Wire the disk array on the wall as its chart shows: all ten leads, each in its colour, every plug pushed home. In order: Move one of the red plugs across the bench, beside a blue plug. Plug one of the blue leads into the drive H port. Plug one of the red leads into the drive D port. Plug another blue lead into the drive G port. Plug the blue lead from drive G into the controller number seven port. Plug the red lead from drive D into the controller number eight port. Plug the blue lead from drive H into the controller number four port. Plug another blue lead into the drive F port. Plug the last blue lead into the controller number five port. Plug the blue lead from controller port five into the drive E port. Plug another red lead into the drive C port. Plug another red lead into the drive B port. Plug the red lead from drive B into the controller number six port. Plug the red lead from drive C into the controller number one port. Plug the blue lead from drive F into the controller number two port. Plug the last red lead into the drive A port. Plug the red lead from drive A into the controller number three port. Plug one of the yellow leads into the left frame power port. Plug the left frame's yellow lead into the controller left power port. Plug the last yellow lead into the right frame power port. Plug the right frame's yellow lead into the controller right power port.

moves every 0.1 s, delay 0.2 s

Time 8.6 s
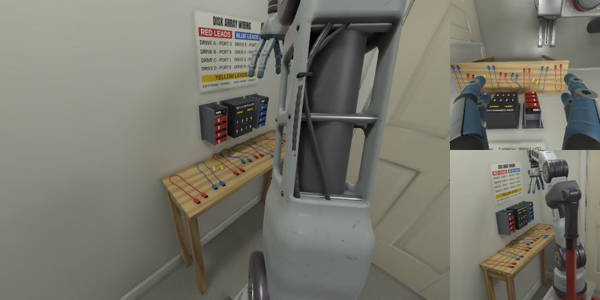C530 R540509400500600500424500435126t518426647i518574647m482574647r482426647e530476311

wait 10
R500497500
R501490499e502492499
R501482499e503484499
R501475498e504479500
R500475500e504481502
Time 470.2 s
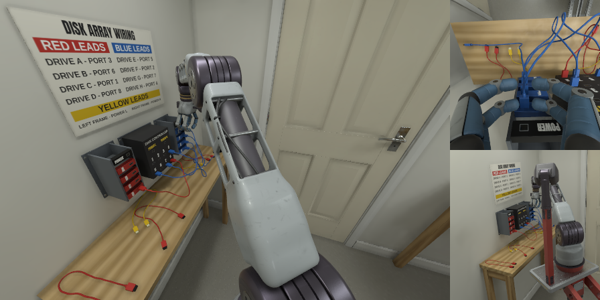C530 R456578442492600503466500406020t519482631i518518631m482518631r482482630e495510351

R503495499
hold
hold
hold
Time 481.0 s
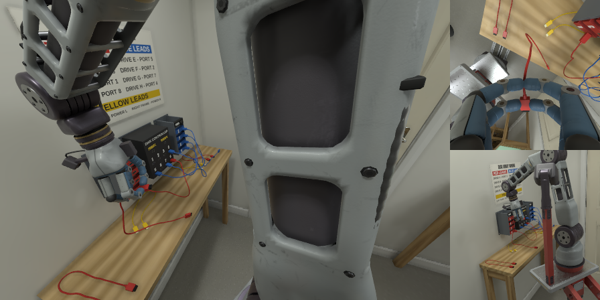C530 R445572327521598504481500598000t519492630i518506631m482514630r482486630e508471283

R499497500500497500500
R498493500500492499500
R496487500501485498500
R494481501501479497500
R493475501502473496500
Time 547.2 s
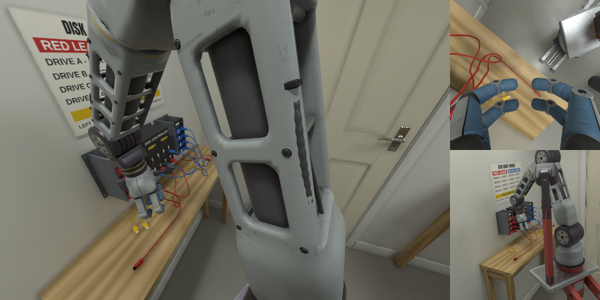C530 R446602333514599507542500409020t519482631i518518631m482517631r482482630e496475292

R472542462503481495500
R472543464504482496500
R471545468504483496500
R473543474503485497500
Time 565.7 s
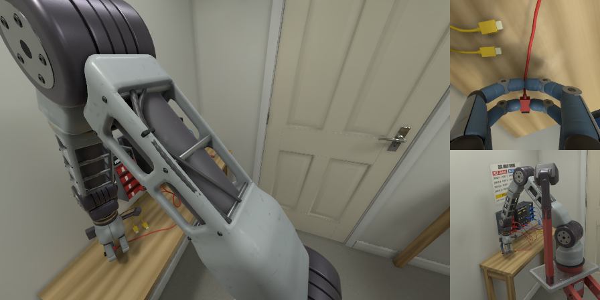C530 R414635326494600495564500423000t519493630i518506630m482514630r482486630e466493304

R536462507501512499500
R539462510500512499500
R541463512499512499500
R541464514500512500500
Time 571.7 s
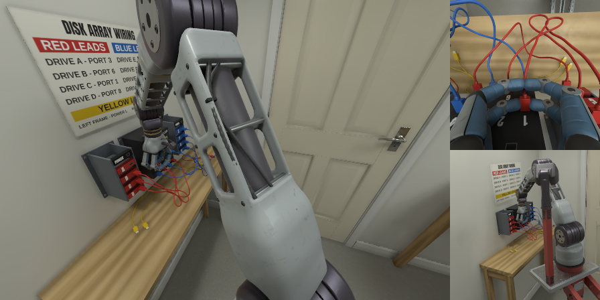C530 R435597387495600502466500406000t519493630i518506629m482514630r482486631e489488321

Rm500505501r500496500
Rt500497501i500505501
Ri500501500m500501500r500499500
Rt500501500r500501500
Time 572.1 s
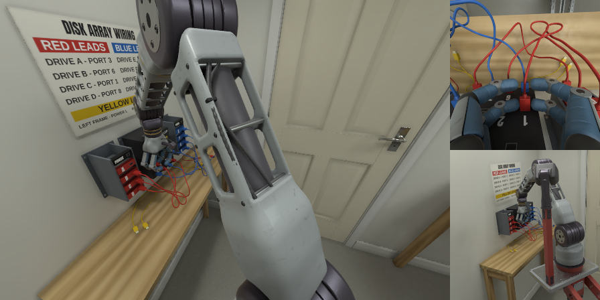C530 R435597387495600502466500406020t518481631i518518630m482518631r482482631e489488321

R500499500m500499500r500501500
R500497500
R501494499
R502492499
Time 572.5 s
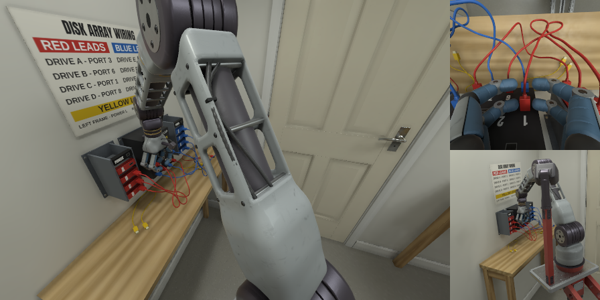C530 R435597387495600502466500406020t518482631i518518630m482518631r482482630e489488321

R503490499
R504490499
R504491499
R503494499
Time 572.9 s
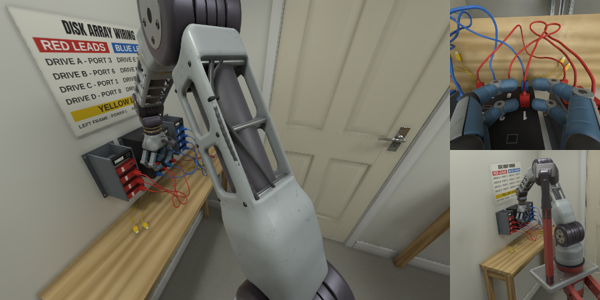C530 R435593387495600502466500406020t518482631i518518630m482518631r482482630e491486319

R502497499
hold
hold
R500499500
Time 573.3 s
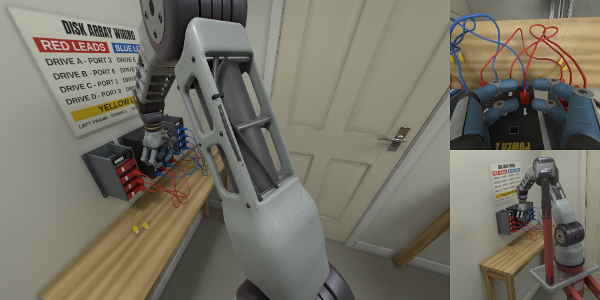C530 R437591386495600502466500406020t518482631i518518630m482518631r482482630e491485318

R503494499
R508488498
R516477496500503501500
R522469494500506501500
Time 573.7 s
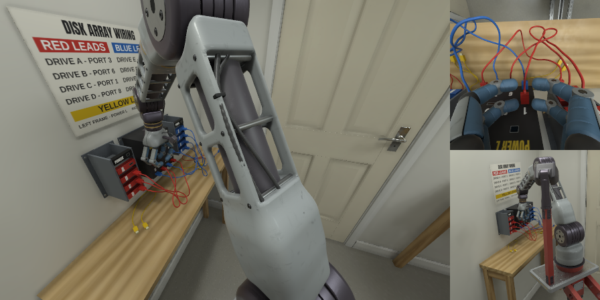C530 R438589386495600502466500406020t518482631i518518630m482518631r482482630e493484317

R527465492500510501500
R526468492500513500500
R521475494500512499500
R514484496500508499500
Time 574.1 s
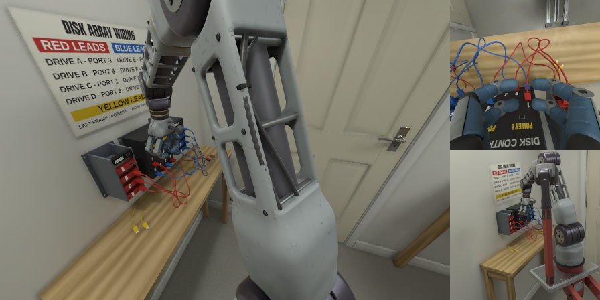C530 R448576383493600503454500411020t518482631i518518630m482518631r482482630e502478308

R506493498
R502497499500501500500
hold
hold
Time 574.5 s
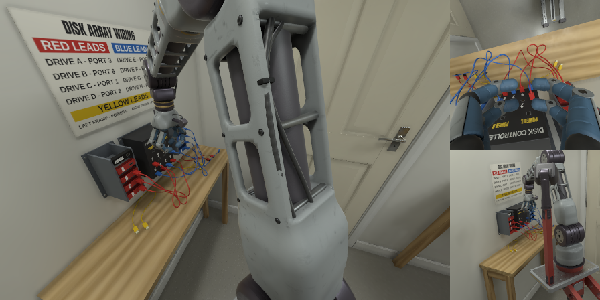C530 R452571382494600503448500415020t518482631i518518630m482518631r482482630e505476305

hold
B504503493
B511507481
B520512466
B527516453
B533522442
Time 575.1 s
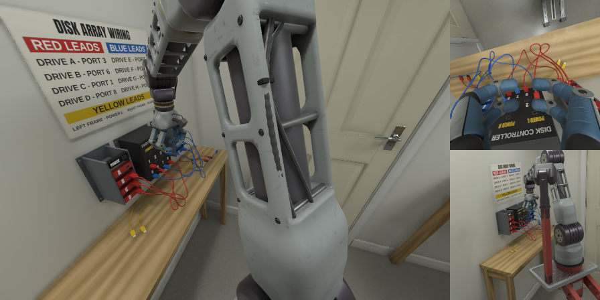C530 R452571382494600504448500415020t518482631i518518630m482518631r482482630e505476305

B537527433
B540531426
B541534422
B539537422
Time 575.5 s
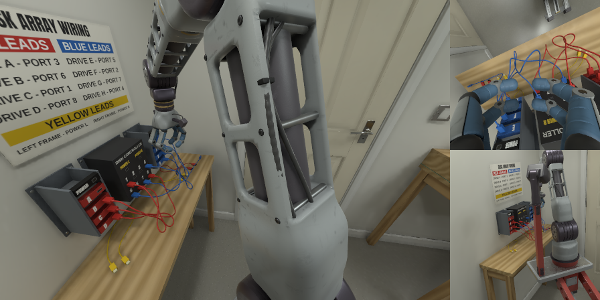C530 R452571382494600503448500415020t518482631i518518630m482518631r482482630e505476303

B535538424
B530537429
B525535436
B520530446
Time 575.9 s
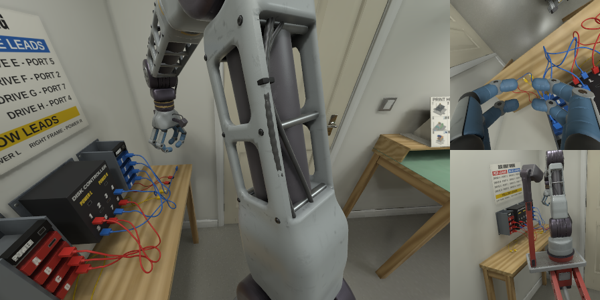C530 R452571382494600503448500415020t518482631i518518630m482518631r482482630e505476305

B515524457
B509516471
B504508486
hold
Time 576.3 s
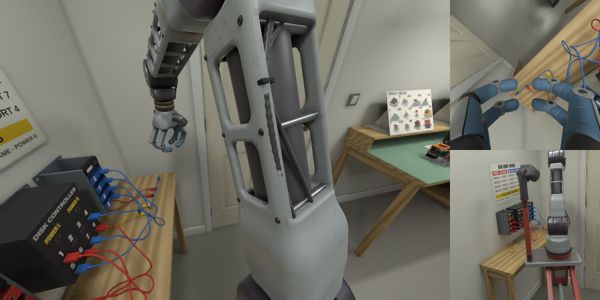C530 R452571382494600503448500415020t518482631i518518630m482518631r482482630e505476306

hold
hold
hold
R497505502500502500500
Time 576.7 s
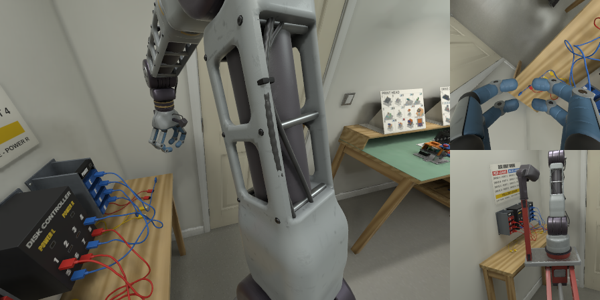C530 R452571382494600503448500415020t518482631i518518630m482518631r482482630e505476305

R494511505500504500500
R488522510500506500500
R482531514500509500500
R477541519500513500500
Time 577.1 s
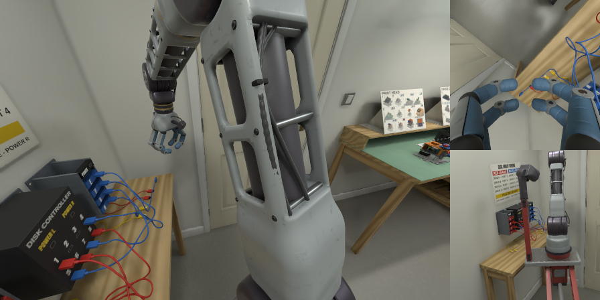C530 R449576384494600504444500417020t518482631i518518630m482518631r482482630e502478309

R475545521501515501500
R473547522501515501500
R473547521501515501500
R472548522501515500500
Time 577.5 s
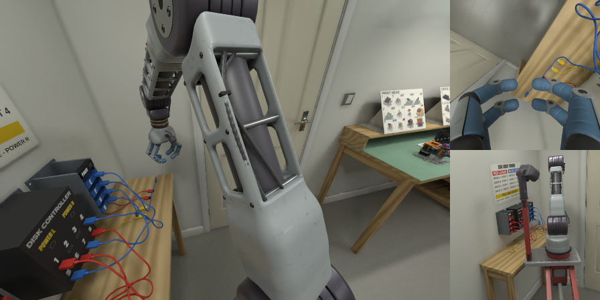C530 R439593392495600505429500430020t518482631i518518630m482518631r482482630e491487321

R473548523501515501500
R472548523501515501500
R472546523501515501500
R471541526501515500500
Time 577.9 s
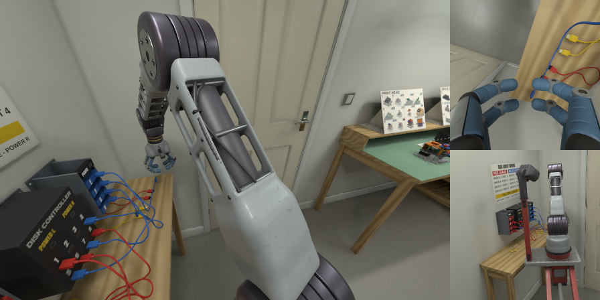C530 R428613402496600506415500447020t518482631i518518630m482518631r482482630e479501334

R471534530501515500500
R469525535501514501500
R469519538501513501500
R472517537501511501500
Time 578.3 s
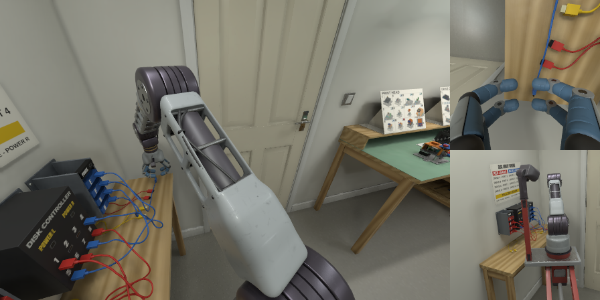C530 R416628414498600508406500466020t518482631i518518630m482518631r482482630e469520344

R477517531501508500500
R485515521
R492511512
R497506505500500501500
